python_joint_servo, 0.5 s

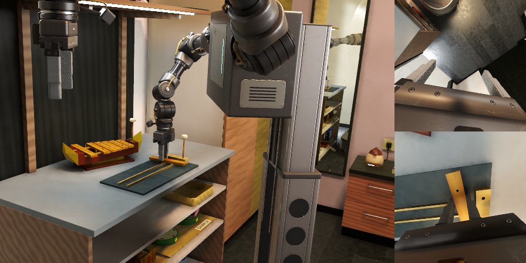R joints 60 83 -115 109 -38 -19 -41, 247 -535 37, 0 0 -100, -51 -86 0, 27. L joints -39 138 44 102 -75 34 139, 496 393 467, 0 0 -100, 0 100 0, 110. Torso joints 778. Base. Camera 351 1194 588, -14 -96 -24, -99 13 5
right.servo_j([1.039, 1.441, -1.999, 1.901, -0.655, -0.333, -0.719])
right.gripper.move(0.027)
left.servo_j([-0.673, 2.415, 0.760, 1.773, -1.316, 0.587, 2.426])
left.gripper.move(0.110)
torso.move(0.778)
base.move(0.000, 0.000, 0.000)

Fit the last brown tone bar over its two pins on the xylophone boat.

right.servo_j([1.187, 1.474, -1.860, 1.957, -0.945, -0.272, -0.572])
right.gripper.move(0.000)
left.servo_j([-0.676, 2.418, 0.759, 1.768, -1.315, 0.588, 2.423])
